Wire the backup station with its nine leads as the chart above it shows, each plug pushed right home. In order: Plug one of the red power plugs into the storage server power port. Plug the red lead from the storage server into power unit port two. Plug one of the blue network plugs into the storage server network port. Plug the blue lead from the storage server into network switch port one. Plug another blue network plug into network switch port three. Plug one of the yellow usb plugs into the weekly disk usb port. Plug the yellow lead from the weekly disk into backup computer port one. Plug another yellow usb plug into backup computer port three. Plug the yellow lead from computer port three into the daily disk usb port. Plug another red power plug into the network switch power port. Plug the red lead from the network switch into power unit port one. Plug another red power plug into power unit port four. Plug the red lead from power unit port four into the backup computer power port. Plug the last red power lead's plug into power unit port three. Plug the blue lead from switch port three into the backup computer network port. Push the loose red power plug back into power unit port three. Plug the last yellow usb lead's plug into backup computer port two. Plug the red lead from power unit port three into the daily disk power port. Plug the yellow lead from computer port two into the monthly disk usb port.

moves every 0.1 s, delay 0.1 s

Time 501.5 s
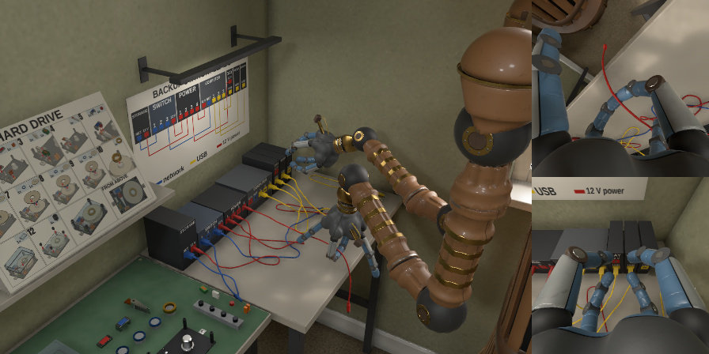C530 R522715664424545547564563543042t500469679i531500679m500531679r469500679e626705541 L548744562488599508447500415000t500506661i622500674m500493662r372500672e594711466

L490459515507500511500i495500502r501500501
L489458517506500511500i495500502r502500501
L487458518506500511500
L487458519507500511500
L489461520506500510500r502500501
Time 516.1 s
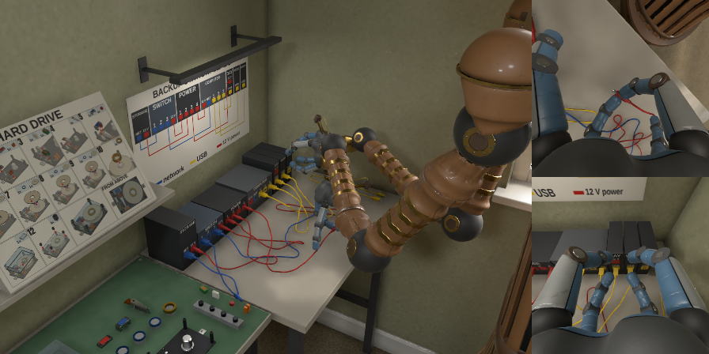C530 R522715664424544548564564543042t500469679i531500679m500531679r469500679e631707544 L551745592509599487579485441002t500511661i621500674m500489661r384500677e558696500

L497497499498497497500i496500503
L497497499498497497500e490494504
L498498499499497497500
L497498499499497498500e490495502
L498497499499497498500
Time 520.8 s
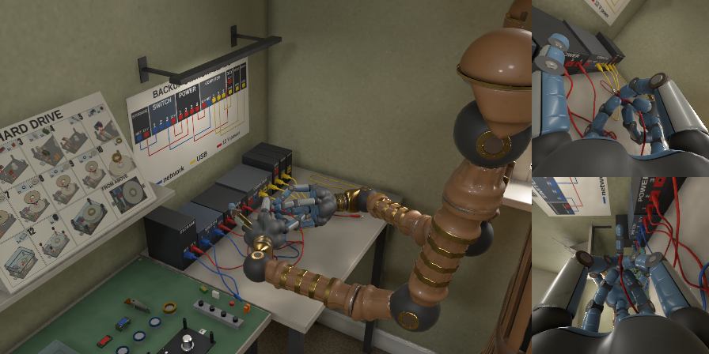C530 R505723587401503484513570430013t500482676i515500675m500515675r485500675e622692510 L498724589511500599500400500002t500511661i616500678m500489661r384500677e579710466

Rt500503499i496500498m500496498r504500498
Rt500500501i502500502m500501502r498500502
Rt500502502i501500503m500500503r500500503
hold
Rt500504501i498500502m500497501r502500502
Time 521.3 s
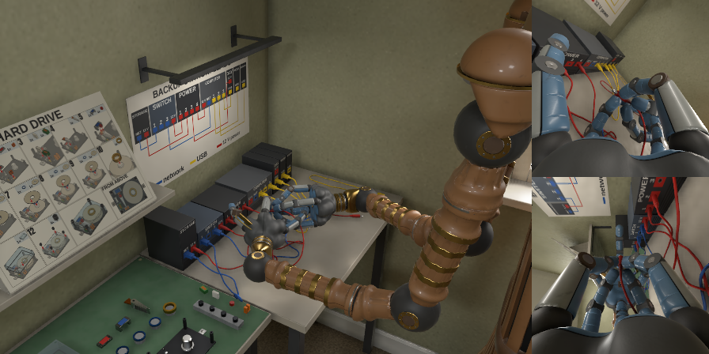C530 R505723587401503484513570430015t500483679i518500679m500517679r482500679e622693510 L498724589511500599500400500002t500511661i616500678m500489661r384500677e579710466

Rt500505500i495500500m500495500r505500500
Rt500506500i494500500m500494500r506500500
Rt500506500i494500500m500494500r506500500
Rt500506500i494500500m500494500r506500500
Rt500501499i498500499m500499499r507500499
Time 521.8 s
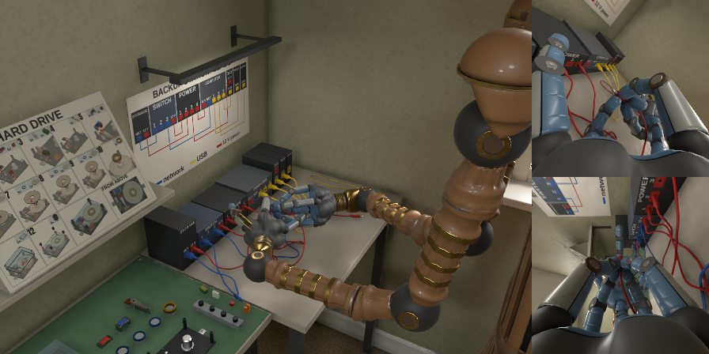C530 R505723588401503484513570430004t500489680i513500680m500513681r488500680e622693510 L497724589511500599500400500002t500511661i616500678m500489661r384500677e579710466

Rt500504498i496500498m500495498r507500500
Rt500511494i486500492m500485492r514500492
Rt500516491i478500487m500477486r521500485
Rt500517491i476500486m499475485r523500483
Rt500515491i478500487m500477486r521500485
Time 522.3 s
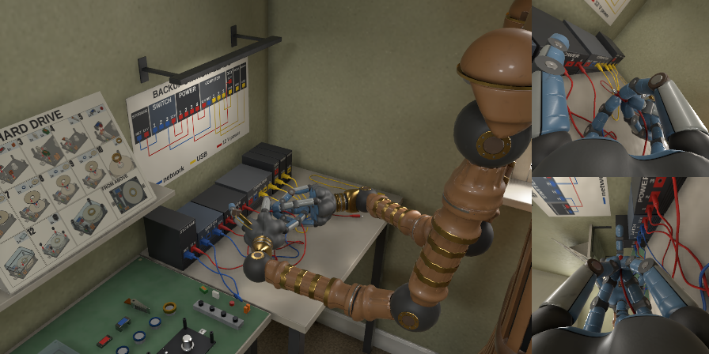C530 R505723588401503484513570430001t500491679i511500679m500511680r490500680e622692510 L498724589511500599500400500002t500511661i616500678m500489661r384500677e579710466

hold
Rt500515491r522500486
Ri478500486m500476485r523500485
hold
Rt500516490i477500485m500475484r524500484
hold
Rt500517489i476500484m500474483
Ri475500484m500473483r525500483
Rm500473482
Rt500518489i474500483m500472482r526500482 Lt500490493m500516488
Rr527500482 Lt500497497m500506496
Rt500519488i473500482m500471481r527500481 Lt500501500m500499500
Rt500520488i472500481m500470480r529500480 Lt500501500
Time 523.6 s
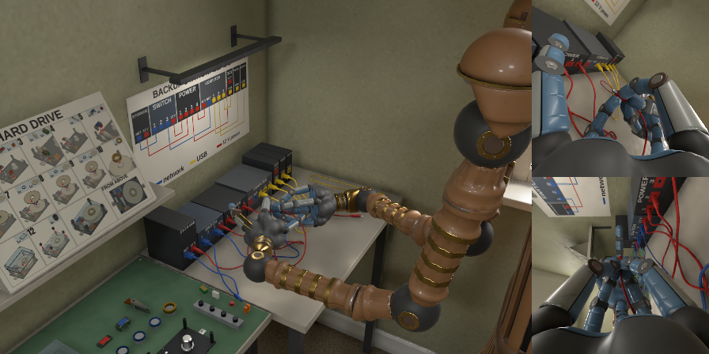C530 R505723588401503485513570430000t500491679i510500679m500511680r490500680e622692510 L498724589511500599500400500004t500512662i616500678m500488661r384500677e579710466

Lt500501500m500498500
Lt500502500m500498500
Lt500506500i506500497m500494500r494500497
Lt500510500i517500491m500490501r484500491
R501499500 Lt500509501i517500490r480500488
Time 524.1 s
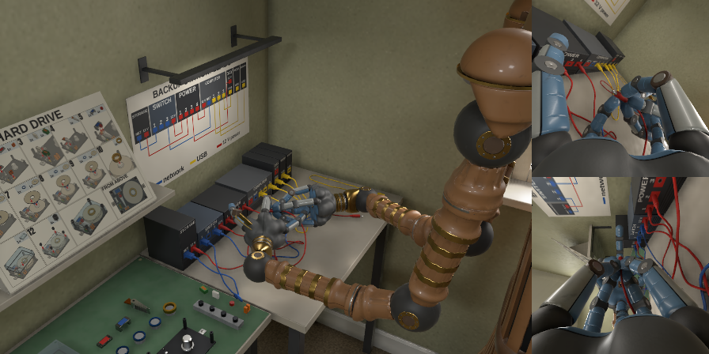C530 R505723587401503484513570430000t500492679i510500679m500511680r490500680e622692510 L498724589511500599500400500016t500518662i621500675m500482661r379500674e579710466

Lt500504501i516500490m500495502r480500488
Li512500491m500499501r484500489
Li513500490r490501493
hold
L502499496i506500495r493502493
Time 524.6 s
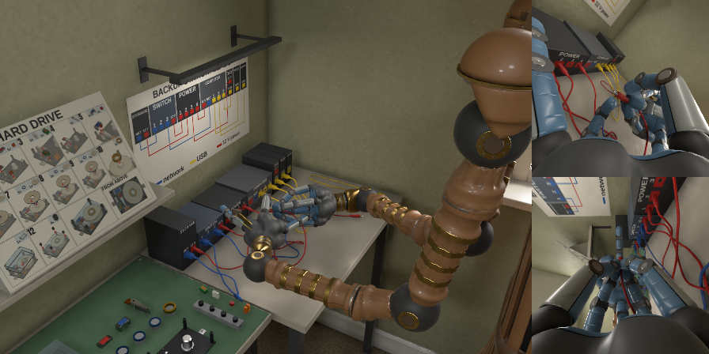C530 R505723587401503484513570430000t500492679i510500679m500511680r490500680e622692510 L497724589510500599500400500025t500522663i644500660m500477663r362499664e579710466

R501500501501500500500 L501499490r492502493
R501500503504501499500 L500498481499500500500r492502493
R500500506509502498500 L498495475497499502500r491501492
R500501511515504496500 L495487470492497505500r495500495
R500502516521505494500 L493478469486496508500r499499499
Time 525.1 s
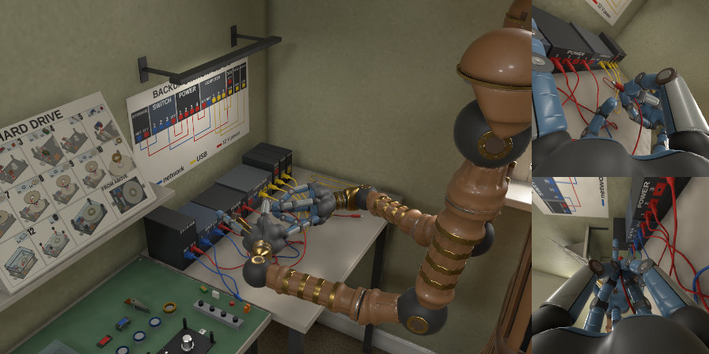C530 R505724591401509489514579440000t500492679i510500679m500511680r490500680e623693510 L496721578508506599504400506025t500522663i645500658m500477663r353501656e585711463

R500503519526506492500 L491470472480494513500
R500504522529508491500 L490465476476492516500
R500504522530508491500e504498494 L489465477474491518500r499500499
R500504522530508491500 L489469478472491520500
R499505522531508491500 L489475481473492520500
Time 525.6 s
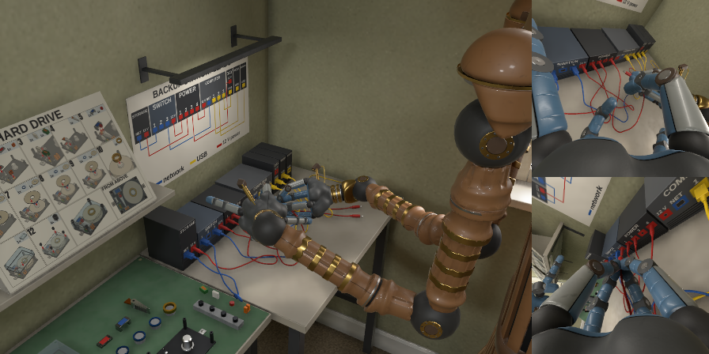C530 R504727603404525511524596487000t500492679i510500679m500511680r490500680e627693508 L489706562484549586528419551025t500522663i645500658m500478663r355500658e588711462

R499506523532509491500 L490482483475493518500
R498509524532509491500 L493489486480494514500
R496513523531509491500 L497494492486496510500
R493519522528508492500 L498497496492498506500
R490523521525507493500
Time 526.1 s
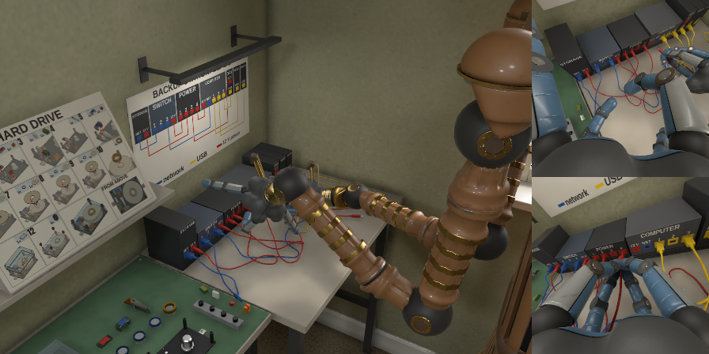C530 R501734617412526541542583537000t500492679i510500679m500511680r490500680e633698514 L484702555463567565538447576025t500522663i645500658m500478663r355500659e585711464

R489523518520506494500
R490521513514504496500
R494516509508502497500
R497510505503501499500
R499504502501501500500
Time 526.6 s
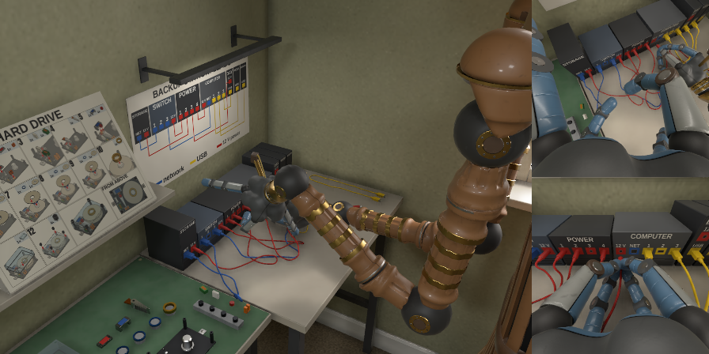C530 R496744625417521552550569552000t500492679i510500679m500511680r490500680e636704528 L484702555463567564538448576025t500522663i645500658m500478663r355500659e585711464

R500501500
hold
hold
hold
R499498502
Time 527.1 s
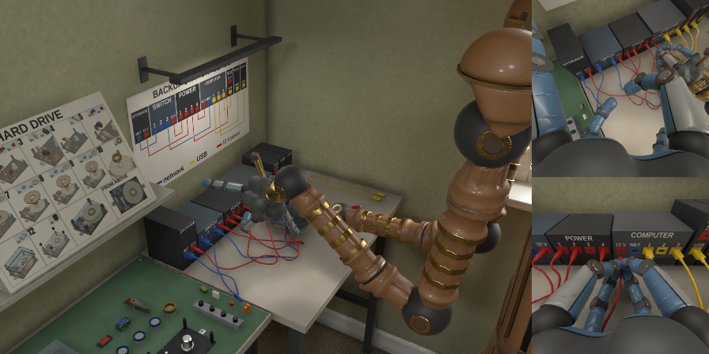C530 R496744625417521552550569552000t500492679i510500679m500511680r490500680e636704528 L484702555463567565538448576025t500522663i645500658m500478663r355500659e585711464

R497496503501501501500
R496497503
R496498502
hold
hold
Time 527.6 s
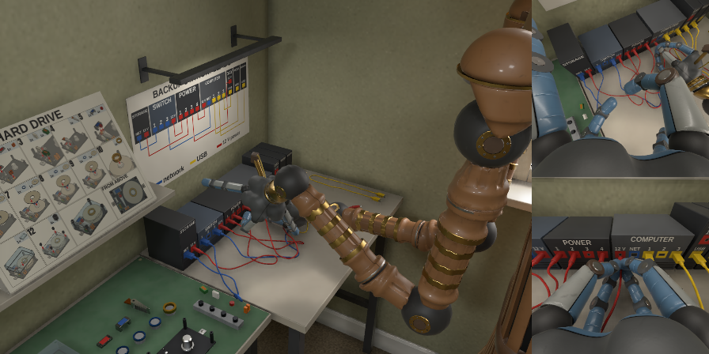C530 R493743626418520553550569552000t500492679i510500679m500511680r490500680e633704529 L484702555463567565538448576025t500522663i645500658m500478663r355500659e585711464

hold
hold
R500499501500501501500
R498498502
R497498502
R497499502
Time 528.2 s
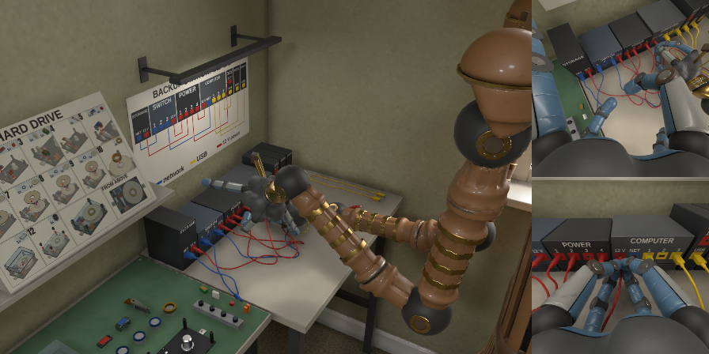C530 R492743627418519554550569552000t500492679i510500679m500511680r490500680e632704530 L484702555463567565538448576025t500522663i645500658m500478663r355500659e585711464

R497500502
R497500503
R496500503
R495500503
R495500504
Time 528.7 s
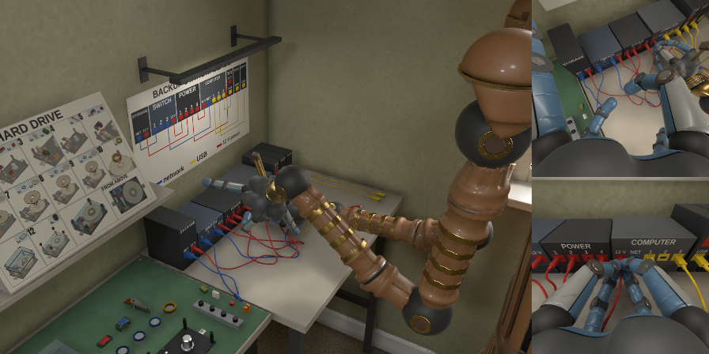C530 R491743627418519554550569552000t500492679i510500679m500511680r490500680e631704531 L484701555463567565538448576025t500522663i645500658m500478663r355500659e585711464

R494500505
R494499505
R493498505
R493499506
R501500501
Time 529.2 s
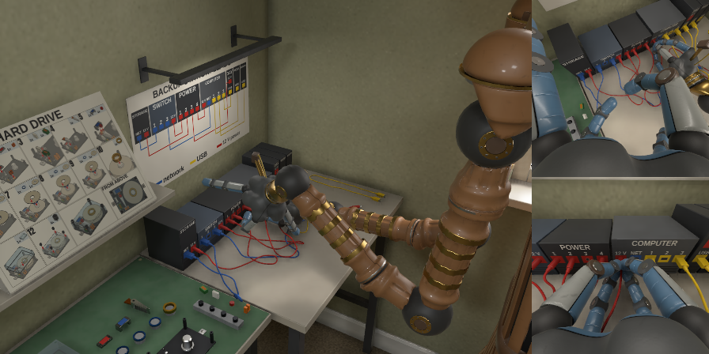C530 R490743628418519554550569552000t500493679i510501679m500512681r490500680e630704532 L484701555463567565538448576025t500522663i645500658m500478663r355500659e585711464

hold
hold
hold
R499498501
hold
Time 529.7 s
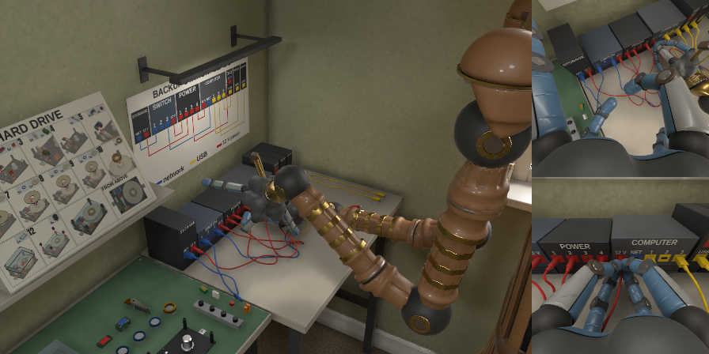C530 R490743628418519554550569552000t500492679i510501679m500512681r490500680e631704532 L484701555463567565538448576025t500522663i645500658m500478663r355500659e585711464

R501499500
hold
hold
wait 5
Rm500469479
Rt500514490i479499485m500475483r522500484
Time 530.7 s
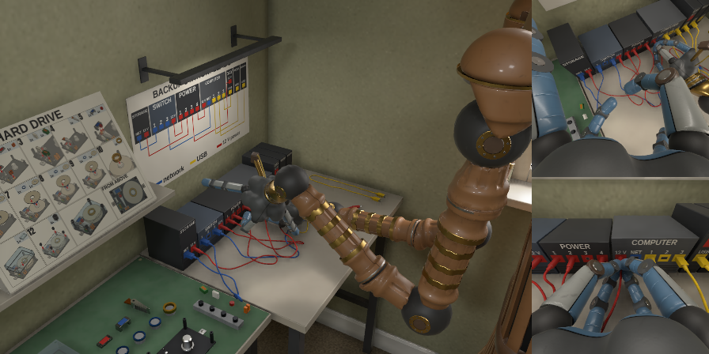C530 R490743628418519554550569552000t500492679i510501679m500512681r490500680e631704531 L484702555463567565538448576025t500522663i645500658m500478663r355500659e585711464

Rt500501496i494499494m500492492r506500493
Rt500489500i508499499m500506497r492500498
Rt500487501i511500500m500509499r489501499
Rt500487501i512500501m500510500r488501501
Rt500494500i507500501r492500501
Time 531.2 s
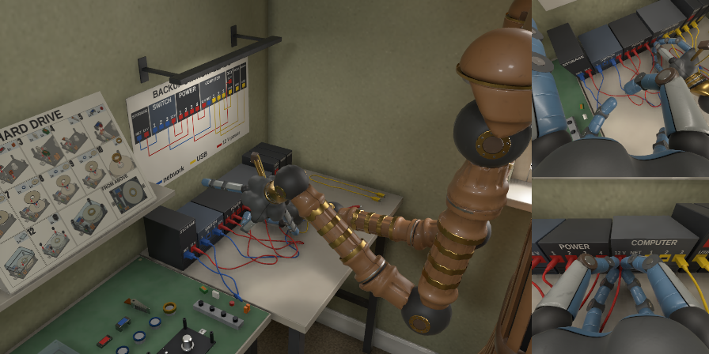C530 R490743628418519554550569552020t500479679i519500678m500519678r481500678e631704531 L484702555463567565538448576025t500522663i645500658m500478663r355500659e585711464

Rt500499500i502500501m500502501r498500501
Rt500502500
hold
hold
R503498499
R505496498t500498500i501500500m500502500r499500500
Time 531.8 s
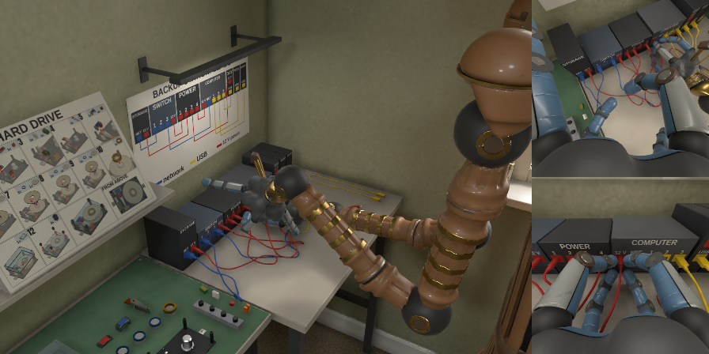C530 R491743628418519554550569552022t500479679i521500679m500521679r479500679e631704531 L484702555463567565538448576025t500522663i645500658m500478663r355500659e585711464

R509491495t500493500i507500500m500507500r493500500
R513486492t500490500i510500500m500510500r490500500
R518479492
R522474494t500495500
R526470504499500498500
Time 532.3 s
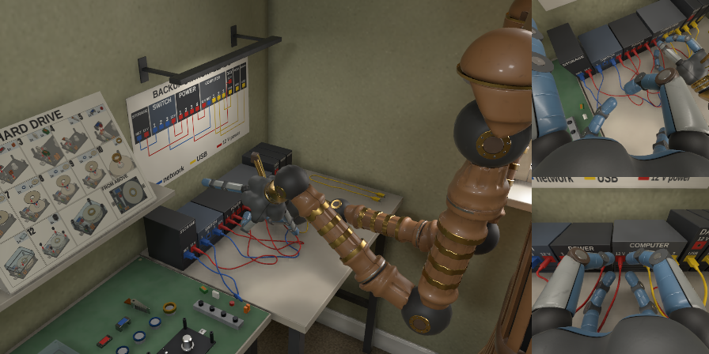C530 R497736624418519554550569552040t500470679i530500679m500530679r470500679e634701519 L484702555463567565538447576025t500522663i645500658m500478663r355500659e585711464

R529467517497500496500
R532468531496500494500
R533469543495500493500
R535472552494500492500
R536476555494500491500e474505532
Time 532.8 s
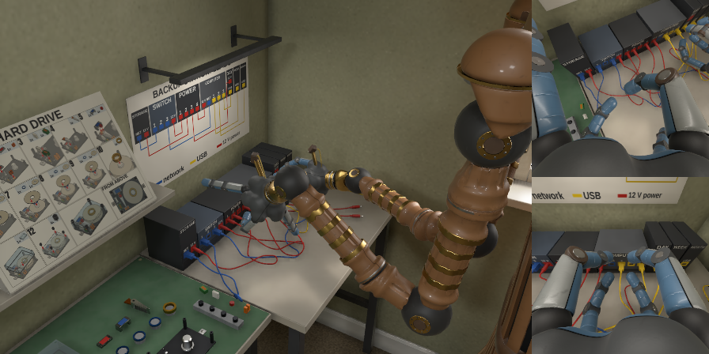C530 R514719639420531551557567548043t500469679i531500679m500531679r469500679e618692513 L484702555463567565538447576025t500522663i645500658m500478663r355500659e585711464

R534482550495499492500e496518545
R530488542496499494500e506521547
R523493532497500496500e510518540
R515497521498500497500e517516534
R508498510499500498500e515510522
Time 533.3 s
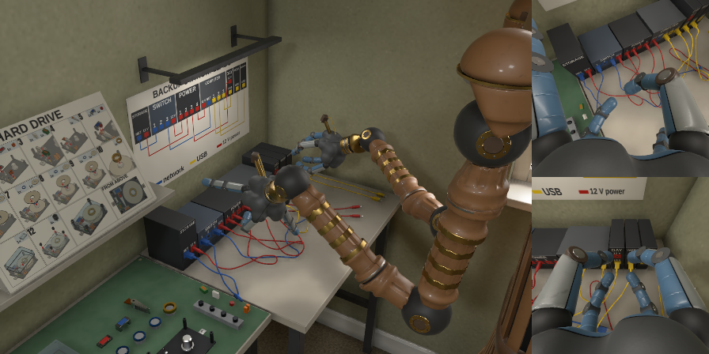C530 R529713662425545547565563543043t500469679i531500679m500531679r469500679e621702535 L484702555463567565538448576025t500522663i645500658m500478663r355500659e585711464

hold
R501499500
hold
Lt500499500m500501500r499500499
R502494500e506504506 L506499503499500499500t500499499m500502499
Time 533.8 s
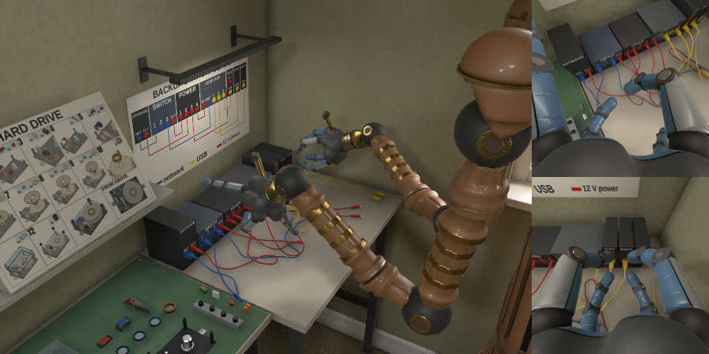C530 R530713664425547547566562542043t500469679i531500679m500531679r469500679e623703537 L484702555463567565538448576025t500522663i645500658m500478663r355500659e585711464

R504486501500500501500e515508513 L512499508t500499500m500500501
R508473502501500502500e527512524 L522499516497499497500m500501499
R511461503501499503500e538515536 L531498523495499495500t500497499i498500501m500504498r501500500
R509466503501499502500e530512533 L527498521496500496500t500500501i500500499m500501500r498500498
R505481501e514505518 L515499512498500498500i501500499r496500497
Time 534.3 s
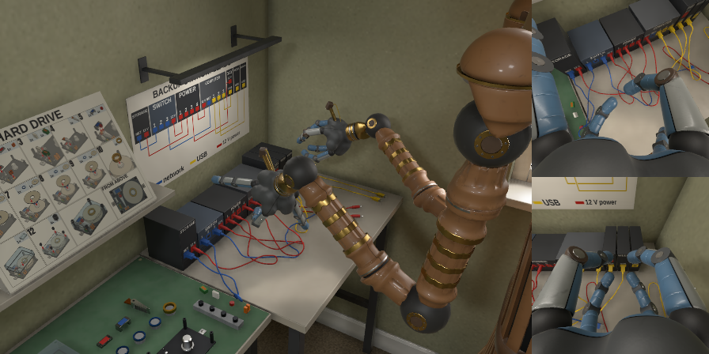C530 R534699665424544548564563543043t500469679i531500679m500531679r469500679e636708549 L495701563466572561535449579020t500520662i644500659m500480661r358500661e584710466

R502489500501500501500e506502508 L508500505499500499500t500501501r495500496
R501491499 L506499503499500499500
R503491499 L506499503499500499500
R504491500500500501500 L507499504499500499500
R503491500 L508499505499500499500
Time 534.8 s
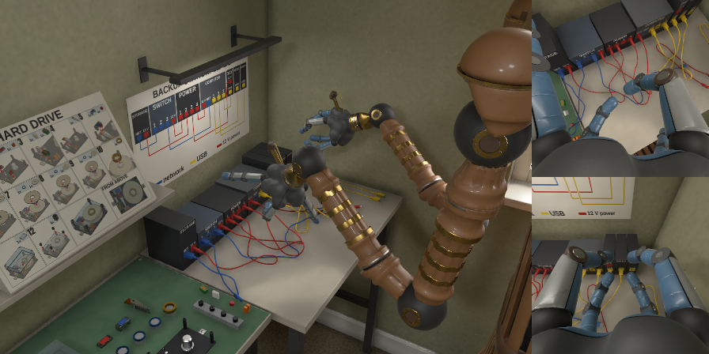C530 R535694665424543548564564544043t500469679i531500679m500531679r469500679e638709552 L499702566468574559533451581021t500521663i646500657m500480663r354500658e583710467

R503491500501500501500 L507499505499500499500
R503491500 L507499504
R502491499 L507500504499500499500
R503491500500500501500 L507500504
R503491500 L507499504499500499500
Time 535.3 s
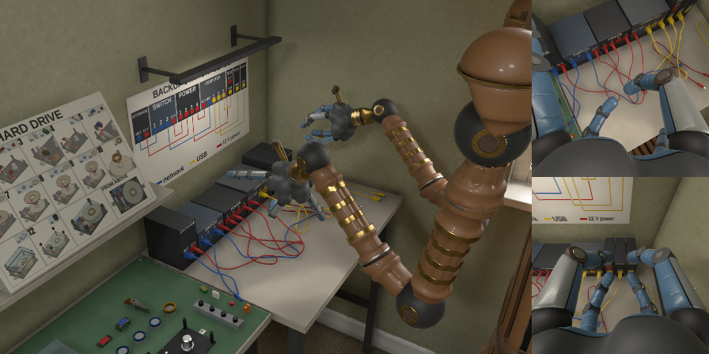C530 R536689666423542548563564544043t500469679i531500679m500531679r469500679e639709555 L503702569469576557532452582021t500521663i646500658m500480663r354500658e582710468

R504492500e508502510 L508499504499500498500
R504494499e529505526 L507499504
R504493499e545505542 L507499504499500499500
R504488500501499501500e548500551 L510499506499500499500
R508475502501499502500e541496553 L519501515497500497500
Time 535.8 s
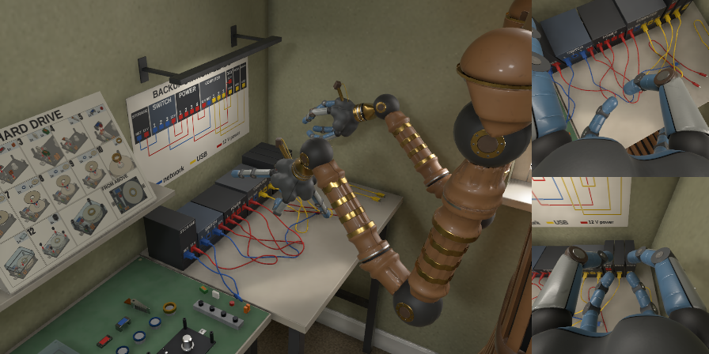C530 R537685666423542549563564544043t500469679i531500679m500531679r469500679e655711571 L506701572471578556531452582021t500521663i646500658m500480663r354500658e581710470

R510460502502499503500e532492553 L528502522496499496500
R512456503502500503500 L534504526495499495500
R514457504502500504500 L540509531494499494500
R515461504503499504500 L545516534493499493500
R514473503503499504500 L546522534493499493500
